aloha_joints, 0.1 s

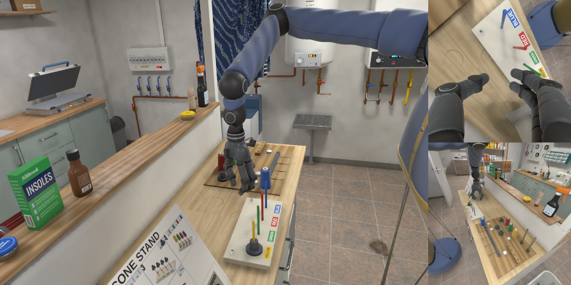R joints 101 29 -117 115 -66 0 31, 651 -94 1036, -1 1 -100, -80 60 2, 43, tips 0 -33 176, 15 32 178, -15 32 178. Torso joints 886. Base. Camera 376 784 1600, 35 -85 -39, -94 -35 -7
[1.760, 0.506, -2.048, 2.012, -1.144, 0.000, 0.541, 0.28, 0.000, -0.033, 0.176, 0.015, 0.032, 0.178, -0.015, 0.032, 0.178, 0.886, 0.000, 0.000, 0.000]

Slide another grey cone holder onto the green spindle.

[1.764, 0.577, -2.092, 1.951, -1.127, 0.008, 0.387, 0.28, 0.000, -0.034, 0.176, 0.015, 0.031, 0.178, -0.015, 0.032, 0.178, 0.885, 0.000, 0.000, 0.000]
